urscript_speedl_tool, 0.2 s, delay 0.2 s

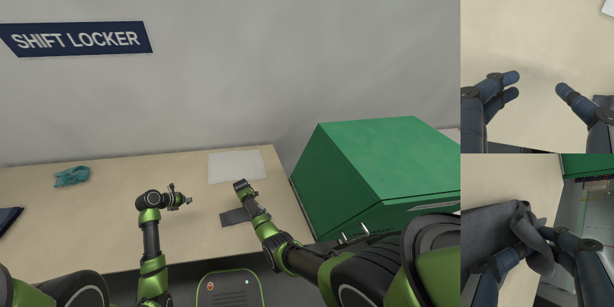R 192 891 313, 71 47 -52, 38 -88 -27, 0, tips 0 -6 141, 12 9 145, -12 9 145. L -256 780 339, -3 97 26, 96 -5 29, 45, tips 0 32 146, 12 -30 147, -12 -31 147. Base. Head -5 48. Camera 1732, 0 74 67, 100 0 0

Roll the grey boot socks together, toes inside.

speedl(in_tool([0.001, -0.001, -0.002, 0.05, 0.00, -0.01]), a=5) # right
rq_move(255) # right
set_thumb([0.000, -0.006, 0.006]) # right
set_index([0.000, 0.000, 0.000]) # right
set_middle([0.000, 0.000, 0.000]) # right
speedl(in_tool([0.000, 0.000, 0.000, 0.00, 0.00, 0.00]), a=5) # left
rq_move(163) # left
set_thumb([0.000, 0.000, 0.000]) # left
set_index([0.000, 0.000, 0.000]) # left
set_middle([0.000, 0.000, 0.000]) # left
set_base([0.000, 0.000, 0.00])
set_head([0.00, 0.00])
